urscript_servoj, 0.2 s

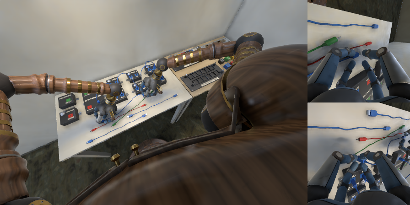R joints 65 86 -117 122 90 -45 6, 522 -176 60, 0 49 -87, 70 62 35, 19, tips 0 -18 176, 20 -4 177, -2 20 177, -15 0 175. L joints 19 91 -126 112 87 -95 50, 483 193 41, -12 64 -76, -68 50 53, 36, tips 0 28 179, 28 0 179, 0 -28 179, -28 0 179. Torso joints 336. Base. Camera 95 -31 761, 42 -22 -88, -46 -89 0
servoj([1.1426, 1.4989, -2.0399, 2.1359, 1.5724, -0.7918, 0.0972]) # right
rq_move(231) # right
set_thumb([0.000, -0.018, 0.176]) # right
set_index([0.020, -0.004, 0.177]) # right
set_middle([-0.002, 0.020, 0.177]) # right
set_ring([-0.015, 0.000, 0.175]) # right
servoj([0.3347, 1.5824, -2.1997, 1.9549, 1.5120, -1.6667, 0.8766]) # left
rq_move(208) # left
set_thumb([0.000, 0.028, 0.179]) # left
set_index([0.028, 0.000, 0.179]) # left
set_middle([0.000, -0.028, 0.179]) # left
set_ring([-0.028, 0.000, 0.179]) # left
set_torso([0.336])
set_base([0.000, 0.000, 0.0000])

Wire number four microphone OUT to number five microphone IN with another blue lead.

servoj([1.1441, 1.5013, -2.0371, 2.1380, 1.5760, -0.7931, 0.0965]) # right
rq_move(250) # right
set_index([0.016, 0.000, 0.175]) # right
set_middle([0.000, 0.015, 0.175]) # right
servoj([0.3375, 1.5809, -2.2243, 1.9548, 1.4976, -1.6432, 0.8771]) # left
rq_move(209) # left
set_thumb([0.000, 0.026, 0.179]) # left
set_index([0.027, 0.000, 0.179]) # left
set_middle([0.000, -0.026, 0.179]) # left
set_ring([-0.026, 0.000, 0.179]) # left
set_torso([0.334])
set_base([0.000, 0.000, 0.0002])
